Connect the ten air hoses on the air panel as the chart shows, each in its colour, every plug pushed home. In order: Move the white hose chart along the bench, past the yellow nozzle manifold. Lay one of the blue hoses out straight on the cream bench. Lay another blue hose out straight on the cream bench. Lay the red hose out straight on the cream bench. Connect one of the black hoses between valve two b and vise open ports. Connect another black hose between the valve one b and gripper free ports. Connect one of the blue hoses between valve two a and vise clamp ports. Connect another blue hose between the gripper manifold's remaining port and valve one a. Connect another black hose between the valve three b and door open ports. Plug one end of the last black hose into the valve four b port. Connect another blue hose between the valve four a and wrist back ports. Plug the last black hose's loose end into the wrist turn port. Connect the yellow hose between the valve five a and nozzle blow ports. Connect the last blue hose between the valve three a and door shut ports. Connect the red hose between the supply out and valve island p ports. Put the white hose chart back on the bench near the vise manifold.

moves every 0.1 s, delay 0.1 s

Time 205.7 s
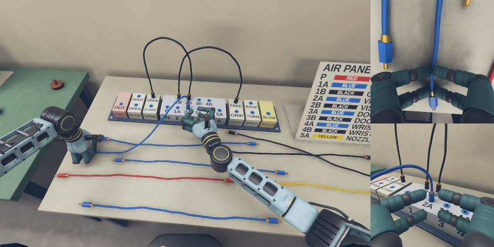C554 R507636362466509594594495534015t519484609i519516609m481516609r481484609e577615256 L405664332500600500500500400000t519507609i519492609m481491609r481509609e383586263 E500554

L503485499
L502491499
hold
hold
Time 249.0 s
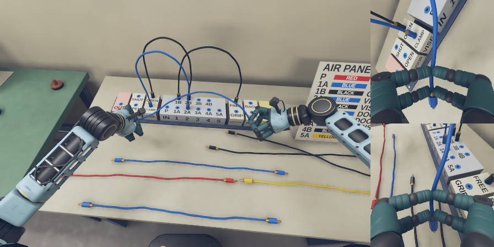C554 R555637347423559523532504595000t519494608i519507608m481509609r481491608e610588260 L452639352512578561546550427000t519507608i519492608m481491609r481509609e401608256 E500554

R501488505510507515500 L526487507516487484500t500486487i500520480m500521479r500479479
R502488505510508514500i500479477 L525488506516489482500t500485485i500521477m500522475r500478476
R501489504510509513500t500514488i500480479m500479478r500521479 L524488506515491481500t500486487i500520480m500521479r500480479
R501490504511510511500t500512489i500481481m500480480r500519481 L523488506515493480500t500487489i500518483m500519482r500482483
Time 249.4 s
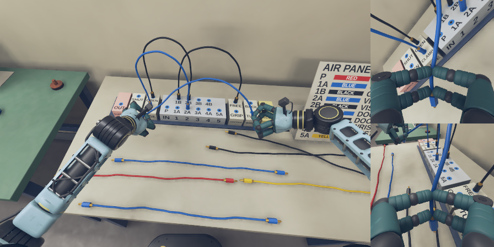C554 R556633349416542534538500593000t519494607i519507608m481509609r481492608e609592256 L461634355514564575565551444000t519507608i519493608m481492609r481508608e409614252 E500554

R501490503511511510500 L522488506515494480500t500489491i500516486m500516485r500484486
R500491504510512509500t500514487i500479478m500478477r500521478 L521489506514496479500t500490493i500513489m500514488r500487489
R500491504509513509500t500513489i500481481m500480480r500519481 L520490506514498478500t500492494i500511491m500512491r500489491
R499492505509515508500 L519491507513500478500t500494496i500508494m500509494r500492494e516506489
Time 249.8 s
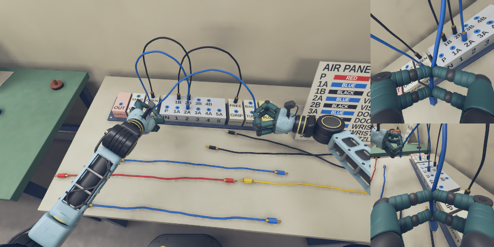C554 R556630351417527548549495587000t519494607i519507608m481509609r481492608e607596250 L469630357521548585579543457000t519507608i519493608m481492608r481507608e417618246 E500554

R499493505509517507500 L518492507513501477500t500496497i500506496m500506496r500495496e514505492
R498493506508519507500t500511490i500483484m500482483r500517484 L517493508512503477500t500497499i500503498m500504498r500497498
R497494506507521506500t500510492i500485487m500485486r500515487e486517479 L517494508510504477500
R497495507506523506500t500508494i500487490m500487489r500513490e483517479 L516494509509506478500m500504497
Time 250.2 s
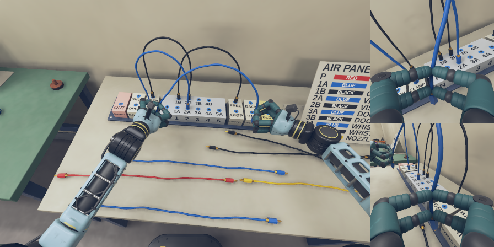C554 R556627353425515564564491577000t519493608i519507608m481508608r481492608e604601244 L475627360531529591588527461000t519507609i519492609m481491609r481508609e422619243 E500554

R496496507505524505500t500507495i500490492m500490492r500510492 L514495510507507479500t500497498
R496497508503525505500t500505497i500492495m500492495r500508495 L512497510505508481500m500505496
R494499509502525504500t500503498i500495497m500495497r500505497 L510498511503508483500
R493500512500524504500t500502499i500496498m500497498r500503498 L509501513501507486500
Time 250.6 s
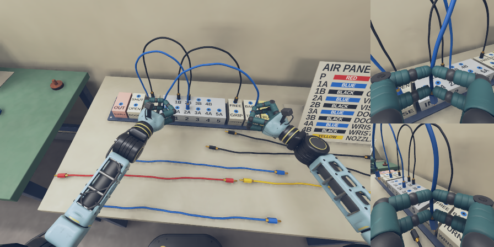C554 R556626357443507582582492557000t519493608i519508609m481508609r481491609e599606237 L481625364543512590590509456000t519507609i519492609m481491610r481508609e422619246 E500554

R490502517500521503500m500496497r500504497 L511502517500506489500
R488504526500514502500 L514505525
R485506535t500503498 L518507532
R484507539500503501500 L520508536499501499500
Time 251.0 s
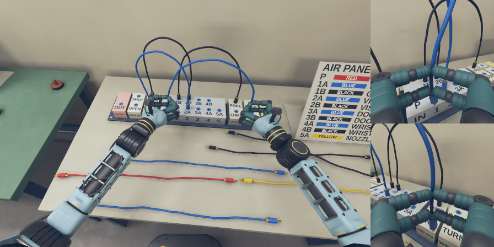C554 R554626362464505593593495536000t519493609i519508609m481509609r481491609e590612237 L485626369550505587587497450000t519507609i519492609m481491610r481508609e421617255 E500554

R485507537 L520507534
R489505525 L514504523i500505497
hold
hold
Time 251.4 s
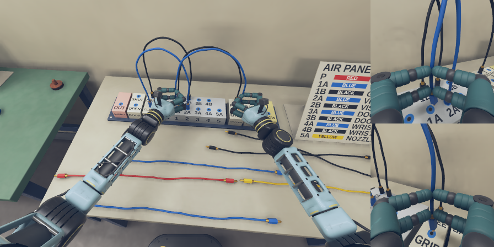C554 R550629374467504594594496534000t519493609i519508609m481509609r481491609e583615247 L491629380551505586586495450000t519507609i519491609m481491610r481508609e427615265 E500554

R498499499
L500499499
R499499500
hold
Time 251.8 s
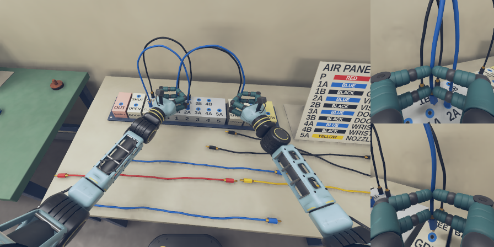C554 R549629375466504594594496534000t519493609i519508609m481509609r481491609e583615249 L492628381551506586586496450000t519507609i519491609m481491609r481508609e428615267 E500554

hold
L499500499
hold
L499500500
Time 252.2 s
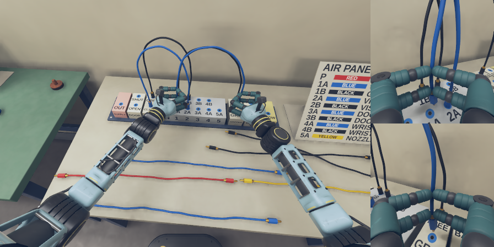C554 R549629375466505594594496534000t519493609i519508609m481509609r481491609e583614249 L492629381551506586586496450000t519507609i519491609m481491609r481508609e428615266 E500554

hold
hold
L499499499
hold
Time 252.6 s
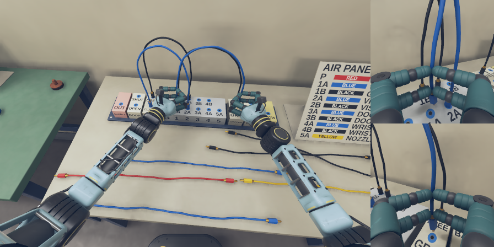C554 R549629375466505594594496534000t519493609i519508609m481509609r481491609e583614249 L492629381551506586586496450000t519507609i519491609m481491609r481508609e428614267 E500554

R500499499499500502500 L499499498501500502500
R502499498496500506500 L500499497501501506500
R503499498495500508500 L500499496502501510500
R503499498 L500499496502501512500
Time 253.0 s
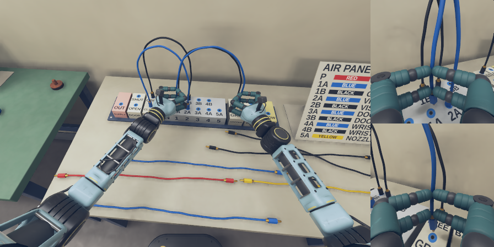C554 R549629375466505594594498534000t519493609i519508609m481509609r481491609e584614249 L492629381551506586586498449000t519507609i519491609m481492609r481508609e428614267 E500554

L500499496502501511500
L500499497
R500499499
hold
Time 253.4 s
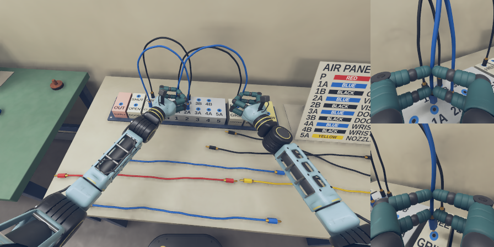C554 R550629375466506594594505534000t519493609i519508609m481509609r481491609e586613250 L492629380550511586585509449000t519507609i519491609m481492609r481508609e426614266 E500554

hold
R500503499 L500503499
R499506499500500499500 L500507499499500500500
R499509499 L500509499
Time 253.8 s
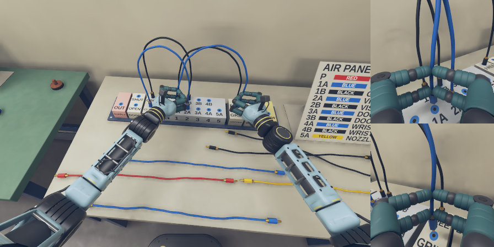C554 R550629375466506594594505534000t519493609i519508609m481509609r481491609e586613250 L492629380551511586585510448000t519507609i519491609m481492609r481508609e426614266 E500554

R499508499 L499509499
R499506499
hold
L500500499
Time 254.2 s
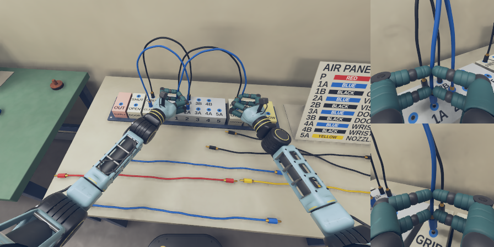C554 R550632375466507594594504534000t519493609i519508609m481509609r481491609e583614249 L492632380551512586585509448000t519507609i519491609m481492609r481508609e427614266 E500554

hold
hold
L500500499r500496497
R499500498 L500501499t500496497i500506496m500505497r500495497
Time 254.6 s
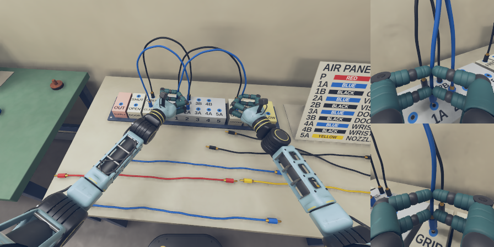C554 R550632375466507594594504534000t519493609i519508609m481509609r481491609e583614249 L492632380551512585585509448000t519507609i519491609m481492608r481508609e427614267 E500554

R499503498 L500503499
R499505498 L499505499t500495497i500507495m500506496r500494496
R500507499 L499507499t500495496i500508494r500493495
R500508499 L499508499m500507495
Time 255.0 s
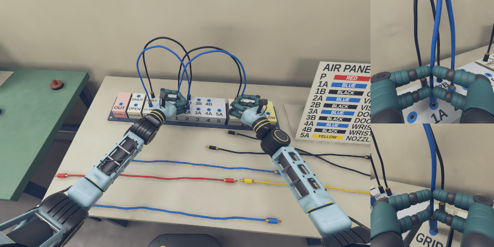C554 R550633375466507594594504534000t519493609i519508609m481509609r481491609e582615249 L492633380551512586585509448000t519507609i519491609m481492608r481508609e427614267 E500554

L500508499t500494495i500509493m500508494r500492494
Lr500491494
R500504501 Lt500495496i500508494m500506496r500495496
Lm500505497r500496497
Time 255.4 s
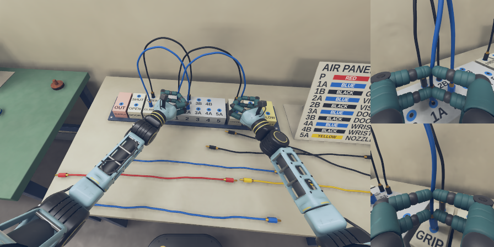C554 R550634375466506594594504534000t519493609i519508609m481509609r481491609e580616250 L492634381551511586585509448000t519507609i519492609m481494607r481505607e428614268 E500554

Lr500495497
Lt500494496i500509494m500506497
Lt500494495i500510493m500506496r500494496
Lt500493495m500507495
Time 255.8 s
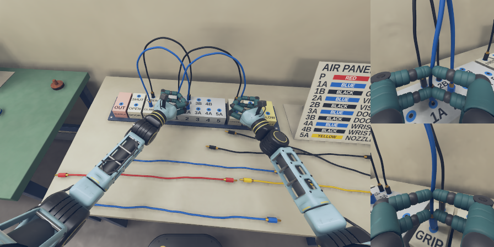C554 R550635376466506594594504534000t519493609i519508609m481509609r481490609e580616250 L492634381551511585585510448000t519507609i519492609m481494607r481505607e428614268 E500554

Lm500508495r500493495
Lt500493494i500511492m500508494r500492494
Lt500492494i500512491
Lm500509493r500491493
R500501500 L499504500t500492493i500513490
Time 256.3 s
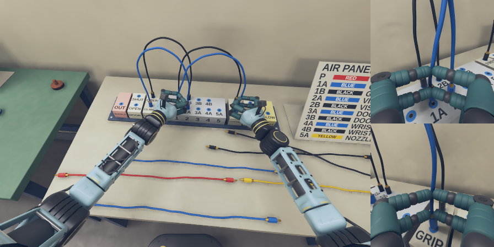C554 R550635376466507594594504534000t519493609i519508609m481509609r481490609e580616250 L492634381551511585585510448000t519507609i519492609m481495607r481505607e428614268 E500554

R500497500 L499501500t500491493m500510493
R500493500 L499497499i500514489m500510492r500490492
R500488500 L499492499t500490492
R499483499 L498488499i500515488m500511491r500489491
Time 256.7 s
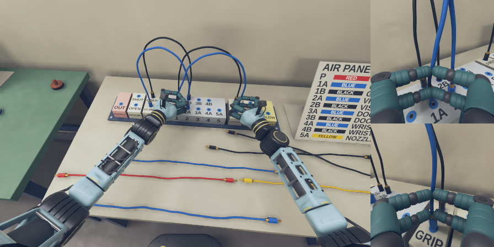C554 R550635375466507594594504534000t519493609i519508609m481509609r481491609e581615250 L492634380551512585585509448000t519507609i519492609m481495607r481505607e428614267 E500554

R499481498 L499484498i500515487r500488490
R499485498 L499485498t500490491i500516487m500512490
Lt500489491i500516486r500488489
Lm500513489r500487489
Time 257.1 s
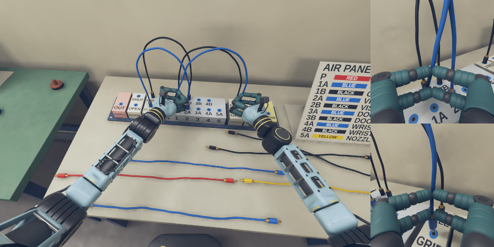C554 R550629375466507594594504534000t519493609i519508609m481509609r481490609e586613249 L492630380550512585585509448000t519507609i519492609m481495607r481505607e426614267 E500554

Lt500488490i500517485r500487488
Lm500514488r500486488
Lt500488489i500518484r500486487
Li500518483m500515487
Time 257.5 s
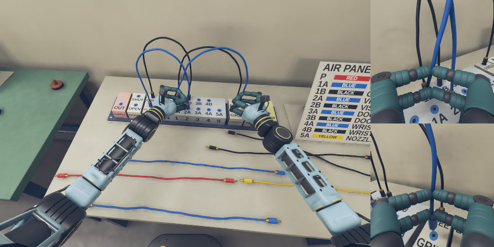C554 R550629375466507594594504534000t519493609i519508609m481509609r481490609e587613250 L492629380551512585585509448000t519506609i519492609m481495606r481505607e426614266 E500554

Lm500515486r500485486
R499505499501500498500 Lt500487488i500519482
R498510499502500497500 Lm500516485r500484485
R498512499 Li500520481
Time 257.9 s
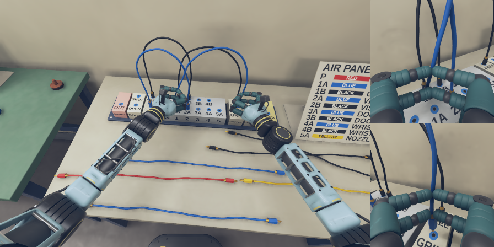C554 R550629375466507594594503534000t519493609i519508609m481509609r481490609e586613250 L492629380551512585585509448000t519506609i519492609m481495606r481505607e426614267 E500554

R498510498 Lt500486487i500520480m500516484r500484484
Lr500483483
Lt500485486i500521479m500517483
R500500499 Li500521478r500482482
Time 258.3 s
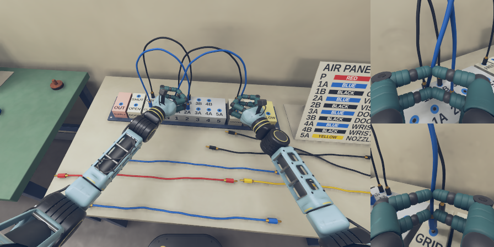C554 R550633375466506594594501534000t519493609i519508609m481509609r481490609e581615249 L492629380551512585585509448000t519506609i519492609m481495606r481505607e426614267 E500554

Lm500518482
Lt500485485i500522477m500518481r500482481
hold
R500500499 Lt500484484i500522476m500519480r500481480
R500502499
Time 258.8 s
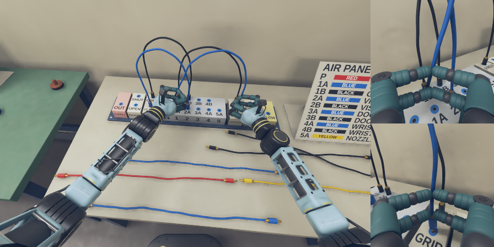C554 R550633375466506594594501534000t519493609i519508609m481509609r481491609e581615249 L492629380551512585585509448000t519506609i519493609m481495606r481505607e426614267 E500554

R500505499
R499508499 Lr500481479
R499508499
hold
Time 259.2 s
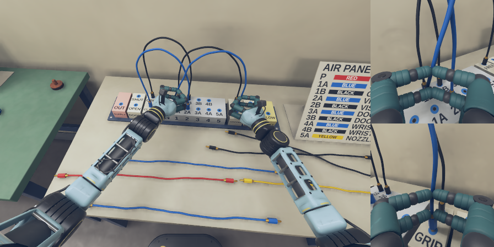C554 R550634375466506594594501534000t519493609i519508609m481509609r481491609e579616249 L492629380551512585585509448000t519506609i519493608m481496606r481505607e426614267 E500554

hold
hold
hold
hold
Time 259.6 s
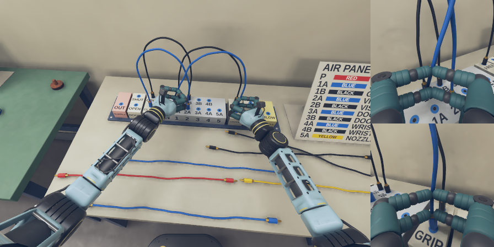C554 R550635375466506594594501534000t519493609i519508609m481509609r481491609e578617249 L492629380551512585585509448000t519506609i519493608m481496606r481505607e426614267 E500554

R501507499e494502501
R501512500e489504501
R501515499e487504501
R500516498e487504500
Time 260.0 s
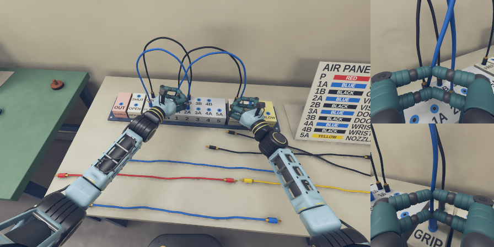C554 R550636376466506594594501534000t519493609i519508609m481509609r481491609e578617250 L492629380551512586585509448000t519506609i519493608m481496606r481505607e426614267 E500554

R501515499e489504500
R500512501e490503501
Ri500495496e491503502
R499511502m500495497r500505497
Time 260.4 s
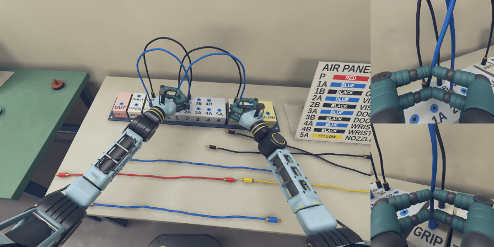C554 R550637376466505594594500534000t519493609i519508609m481509609r481491609e576617251 L492629381551511586585509448000t519506609i519493608m481496606r481505607e427614269 E500554

R499505501t500504497i500494495m500494496r500506496
R500499500i500493495
R500498500t500505497m500493496r500507496
R500498499t500503498i500496497m500496498r500504498
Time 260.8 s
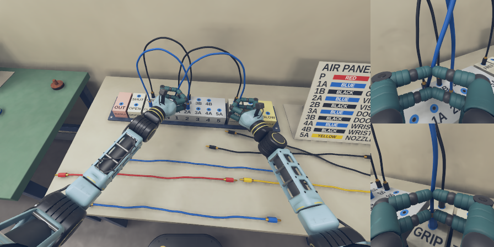C554 R550637376466507594594501534000t519493609i519508609m481509608r481491609e577617250 L492629380551512585585509448000t519506609i519493608m481496606r481505607e426614268 E500554

hold
hold
hold
R499499499501500500500
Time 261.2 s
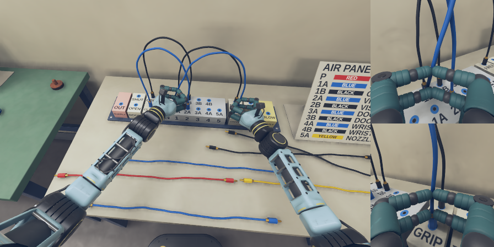C554 R550637375466506594594501534000t519493609i519508609m481509609r481491609e577617249 L492629380551512585585509448000t519506609i519493608m481496606r481505607e426614267 E500554

hold
hold
R499500500
hold
